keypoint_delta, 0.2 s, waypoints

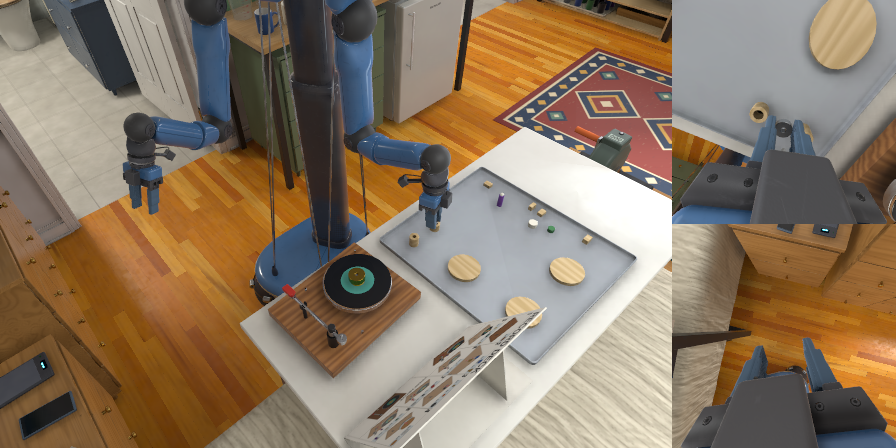R -587 915 948, -17 92 -35, -90 0 43, 50. L 216 1026 950, 6 100 -3, -54 1 -84, 23. Base. Camera 1109, -5 73 68, 100 6 0

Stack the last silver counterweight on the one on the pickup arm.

R500500500500500500500500500 L469490457510500514489501474
